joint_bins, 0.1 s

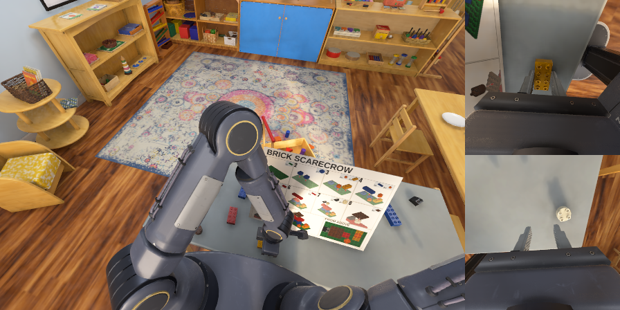R joints 45 36 -33 89 18 41 -76, 236 -630 60, 0 0 -100, -8 -100 0, 45. L joints -40 64 11 117 -59 28 15, 257 -68 19, 0 1 -100, -100 0 0, 31. Torso joints 501. Base. Camera 46 12 769, 61 13 -78, 20 -98 0

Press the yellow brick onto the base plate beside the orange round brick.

128 128 128 128 128 128 128 105 128 128 128 128 128 128 128 38 128 128 128 128
